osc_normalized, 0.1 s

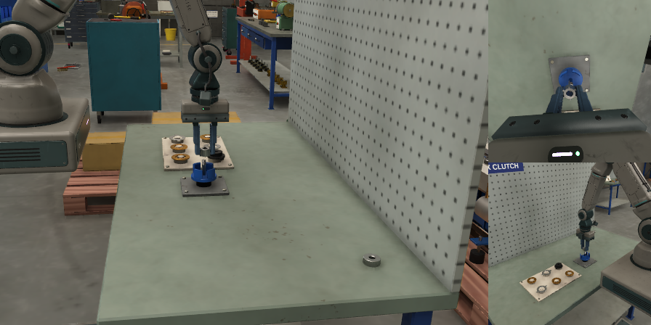R 457 -2 101, 0 0 -100, -100 1 0, 26. Base. Camera 316 -1242 498, 18 93 -33, 98 -18 2

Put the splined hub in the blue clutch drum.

[0.000, 0.000, 0.000, 0.000, 0.000, 0.000, 1.00, 0.000, 0.000, 0.000]
